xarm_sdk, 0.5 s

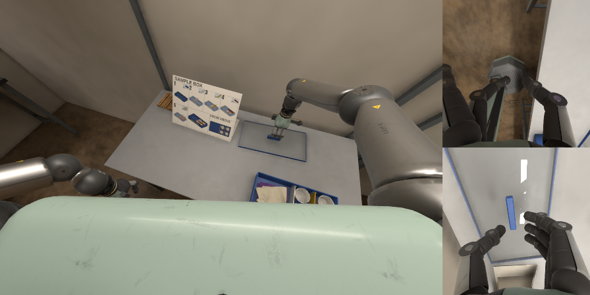R 622 -303 93, -7 2 -100, -97 24 7, 33, tips 0 -28 144, 23 22 146, 0 22 146, -23 22 146. L 233 398 146, 1 0 -100, 93 -37 1, 20, tips 0 20 145, 23 -102 129, 0 -18 147, -23 -103 129. Base. Camera 121 4 823, 47 1 -88, 3 -100 0
right.set_servo_cartesian([622.1, -302.9, 93.2, 175.9, -0.1, -103.7])
right.set_gripper_position(220)
right.move_thumb(0.0, -28.2, 144.0)
right.move_index(23.0, 21.6, 145.9)
right.move_middle(0.0, 22.2, 145.9)
right.move_ring(-23.0, 21.7, 145.9)
left.set_servo_cartesian([232.6, 397.7, 145.6, 179.5, -0.1, 68.2])
left.set_gripper_position(136)
left.move_thumb(0.0, 19.9, 145.0)
left.move_index(23.0, -102.5, 129.1)
left.move_middle(0.0, -17.9, 146.6)
left.move_ring(-23.0, -102.7, 128.9)
base.move(0.0, 0.0, 0.0)

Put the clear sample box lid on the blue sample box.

right.set_servo_cartesian([627.5, -305.2, 92.2, 176.3, -0.1, -102.5])
right.set_gripper_position(233)
right.move_thumb(0.0, -27.2, 144.9)
right.move_index(23.0, 24.7, 146.5)
right.move_middle(0.0, 24.9, 146.1)
right.move_ring(-23.0, 24.7, 146.1)
left.set_servo_cartesian([231.5, 397.0, 146.1, 179.4, -0.1, 68.2])
left.set_gripper_position(137)
left.move_thumb(0.0, 20.6, 144.8)
left.move_index(23.0, -103.0, 129.5)
left.move_middle(0.0, -18.0, 146.5)
left.move_ring(-23.0, -102.7, 128.8)
base.move(0.0, 0.2, 0.0)
